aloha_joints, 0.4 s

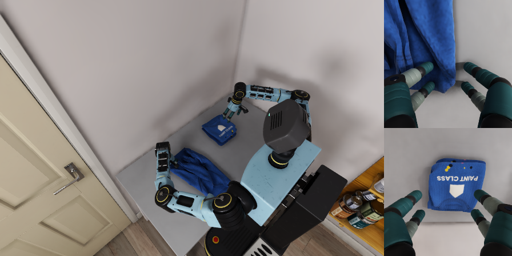R joints 65 69 -66 107 78 -87 -54, 478 -325 180, 11 1 -99, 0 100 1, 80, tips 18 -48 131, 19 48 131, -19 47 131, -19 -48 131. L joints 56 25 -69 66 62 -79 -48, 548 148 19, 1 -7 -100, -9 99 -7, 46, tips 18 32 131, 19 -30 131, -19 -31 131, -19 31 131. Torso joints 745. Base. Camera -25 480 1146, 48 -44 -76, -69 -72 -2
[0.973, 0.430, -1.200, 1.149, 1.090, -1.383, -0.833, 0.41, 0.018, 0.032, 0.131, 0.019, -0.030, 0.131, -0.019, -0.031, 0.131, -0.019, 0.031, 0.131, 1.128, 1.196, -1.155, 1.863, 1.356, -1.520, -0.940, 0.72, 0.018, -0.048, 0.131, 0.019, 0.048, 0.131, -0.019, 0.047, 0.131, -0.019, -0.048, 0.131, 0.745, 0.000, 0.000, 0.000]

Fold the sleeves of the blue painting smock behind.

[0.971, 0.439, -1.198, 1.154, 1.091, -1.382, -0.837, 0.31, 0.018, 0.027, 0.132, 0.019, -0.026, 0.131, -0.019, -0.026, 0.131, -0.019, 0.026, 0.131, 1.128, 1.196, -1.155, 1.863, 1.356, -1.521, -0.940, 0.72, 0.018, -0.048, 0.131, 0.019, 0.049, 0.131, -0.019, 0.048, 0.131, -0.019, -0.048, 0.131, 0.745, 0.000, 0.000, 0.000]
